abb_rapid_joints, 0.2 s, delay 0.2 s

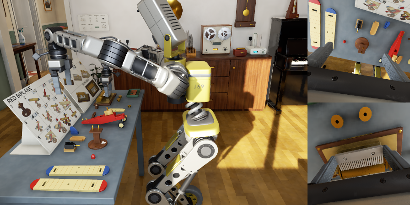R joints 94 64 -102 82 -87 81 -162, 475 -416 57, 0 0 -100, 2 100 0, 99. L joints 128 30 -115 68 -59 99 -147, 512 214 305, 0 0 -100, 0 -100 0, 110. Torso joints 310. Base. Camera 98 1184 612, 4 -93 -37, -100 -3 -3
T_ROB_R: MoveAbsJ [93.6,64.2,-102.3,81.9,-87.1,81.2,-161.6], vmax, fine, tool0;
T_ROB_R: g_MoveTo 99.2;
T_ROB_L: MoveAbsJ [127.8,30.2,-114.6,68.4,-58.9,98.6,-146.5], vmax, fine, tool0;
T_ROB_L: g_MoveTo 110.0;
Set_torso [310.1];
Set_base [0.0,0.0,0.0];

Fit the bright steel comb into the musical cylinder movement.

T_ROB_R: MoveAbsJ [93.2,64.2,-102.3,81.8,-87.2,80.8,-161.7], vmax, fine, tool0;
T_ROB_R: g_MoveTo 80.0;
Set_base [-0.3,0.0,0.0];
